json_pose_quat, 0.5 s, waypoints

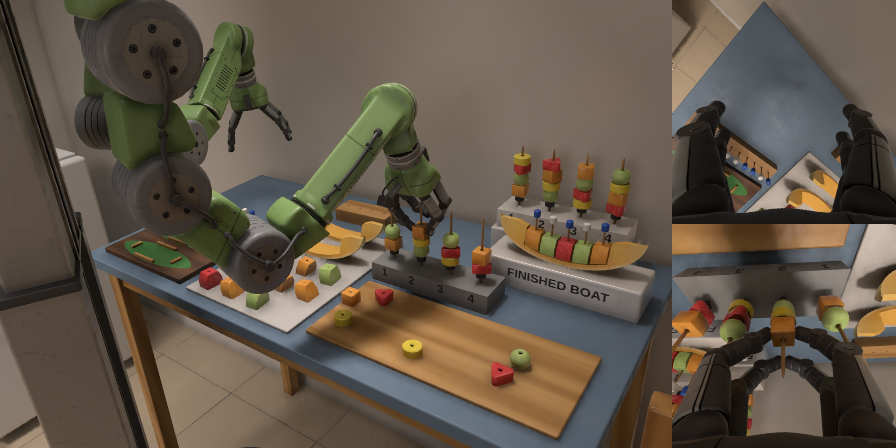R 519 -77 126, 34 18 -92, -47 88 0, 20, tips 18 -18 146, 18 18 146, -18 6 142, -18 -7 143. L 362 479 175, 15 14 -98, 94 -31 10, 126, tips 18 74 147, 18 -74 147, -18 -74 147, -18 74 147. Base. Camera 37 -910 583, 31 85 -43, 92 -38 -8
{"right": {"position": [0.519, -0.077, 0.126], "rotation": [0.193, -0.240, 0.950, 0.047], "gripper": 0.020, "thumb": [0.018, -0.018, 0.146], "index": [0.018, 0.018, 0.146], "middle": [-0.018, 0.006, 0.142], "ring": [-0.018, -0.007, 0.143]}, "left": {"position": [0.362, 0.479, 0.175], "rotation": [0.013, -0.804, -0.586, -0.102], "gripper": 0.126, "thumb": [0.018, 0.074, 0.147], "index": [0.018, -0.074, 0.147], "middle": [-0.018, -0.074, 0.147], "ring": [-0.018, 0.074, 0.147]}, "base": [0.000, 0.000, 0.000]}

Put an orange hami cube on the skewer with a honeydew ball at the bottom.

{"right": {"position": [0.519, -0.077, 0.125], "gripper": 0.030, "thumb": [0.018, -0.025, 0.146], "index": [0.018, 0.024, 0.146], "middle": [-0.018, 0.011, 0.143], "ring": [-0.018, -0.013, 0.144]}}
